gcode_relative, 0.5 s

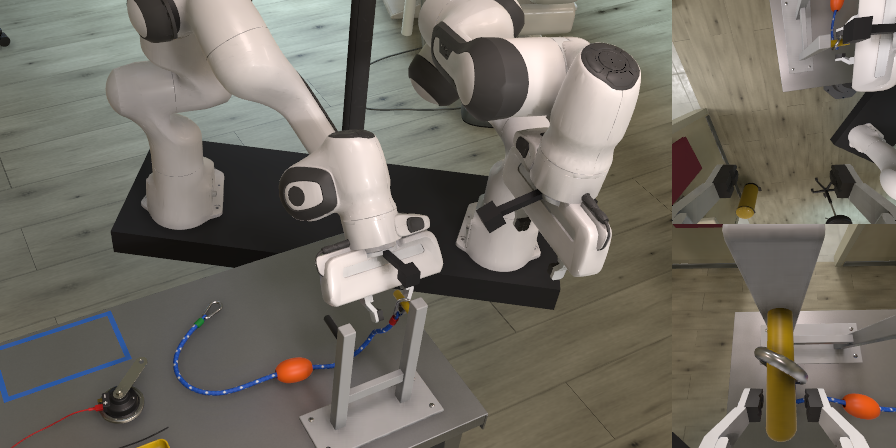R 568 129 155, 50 34 -80, 56 -83 0, 36. L 628 311 384, 2 -7 -100, -89 -45 2, 80. Camera 1497 106 1170, -74 -6 -67, -13 99 6

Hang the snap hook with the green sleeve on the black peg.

T1 G91 G1 X-55.9 Y-49.1 Z-1.4 A10.6 B11.8 C-21.7 S35.6
T2 G91 G1 X0.0 Y0.2 Z0.0
